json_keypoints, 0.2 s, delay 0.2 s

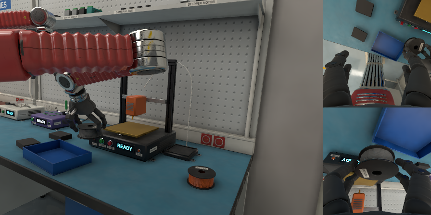R 456 -246 994, 50 1 -87, -2 100 0, 86, tips 19 -52 147, 18 50 146, -18 51 147, -18 -53 146. L 472 -29 1184, 0 0 -100, 0 -100 0, 126, tips 18 74 147, 18 -74 147, -18 -74 147, -18 74 147. Camera -307 -698 1226, 97 20 -15, 21 -98 6
{"right": {"points": [396.1, -247.5, 1098.3, 457.0, -299.2, 994.3, 455.0, -193.4, 994.4], "thumb": [18.8, -52.0, 146.8], "index": [18.4, 49.9, 146.3], "middle": [-18.4, 51.3, 146.6], "ring": [-18.4, -53.4, 146.4]}, "left": {"points": [471.8, -29.4, 1303.7, 471.6, -102.4, 1183.6, 471.5, 43.7, 1183.7], "thumb": [18.4, 74.0, 146.6], "index": [18.4, -74.0, 146.6], "middle": [-18.4, -74.0, 146.6], "ring": [-18.4, 74.1, 146.5]}}

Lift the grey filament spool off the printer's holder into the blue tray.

{"right": {"points": [379.7, -191.2, 1086.6, 443.1, -232.8, 983.0, 437.0, -141.6, 983.0], "thumb": [18.4, -21.8, 143.5], "index": [18.4, 5.8, 137.2], "middle": [-18.4, 7.4, 138.3], "ring": [-18.4, -7.7, 138.2]}, "left": {"points": [471.3, -29.4, 1304.0, 471.3, -102.5, 1184.0, 471.1, 43.6, 1184.0]}}
